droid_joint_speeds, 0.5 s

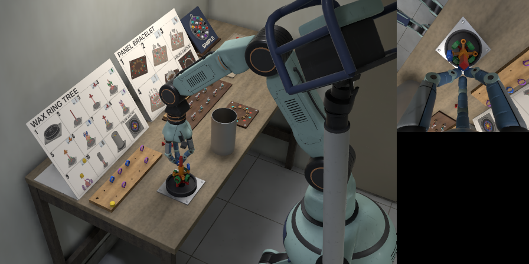R joints 3 19 106 7 50 -16, 433 0 98, -7 9 -99, 99 15 -5, 7, tips 0 -12 146, 10 5 146, -10 5 147. Torso joints 228. Base. Camera -63 1022 1186, 29 -70 -65, -92 -39 1

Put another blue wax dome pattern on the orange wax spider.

[0.02, 0.03, -0.16, -0.02, 0.13, -0.22, 0.89, 0.000, -0.008, 0.000, 0.008, 0.004, 0.000, -0.008, 0.005, 0.000, 0.000, 0.000, 0.000, 0.000]
